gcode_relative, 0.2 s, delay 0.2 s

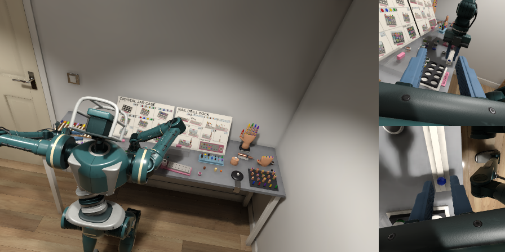R 332 -98 32, 0 0 -100, -100 -9 0, 25. L 329 242 187, 25 -97 0, -97 -25 1, 44. Base. Camera -843 -384 1369, 78 -2 -63, 10 -98 16

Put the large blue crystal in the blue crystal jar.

T1 G91 G1 X0.0 Y0.0 Z-1.9 A-0.2 B-0.1 C0.0 S24.7
